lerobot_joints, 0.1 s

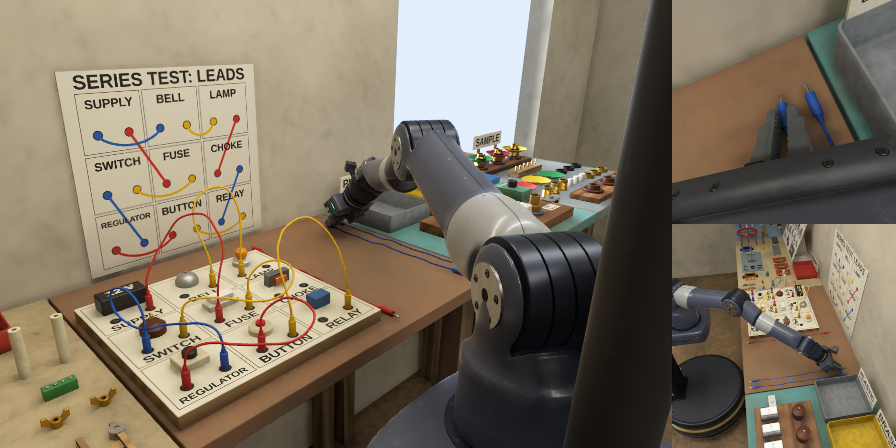R joints 34 84 22 34 37 132, 776 -396 17, 71 -7 -70, -11 -99 0, 10. Torso joints 476. Base. Camera -123 463 467, 67 -65 -34, -70 -72 0
{"j1.pos": 34.2, "j2.pos": 84.3, "j3.pos": 21.7, "j4.pos": 33.8, "j5.pos": 37.1, "j6.pos": 131.5, "grip.pos": 9, "t1.pos": 475.7, "forward.pos": 0.0, "left.pos": 0.0, "turn_left.pos": 0.0}

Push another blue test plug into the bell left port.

{"j1.pos": 34.0, "j2.pos": 82.9, "j3.pos": 22.4, "j4.pos": 32.0, "j5.pos": 37.8, "j6.pos": 131.5, "grip.pos": 0, "t1.pos": 475.7, "forward.pos": 0.0, "left.pos": 0.0, "turn_left.pos": 0.0}
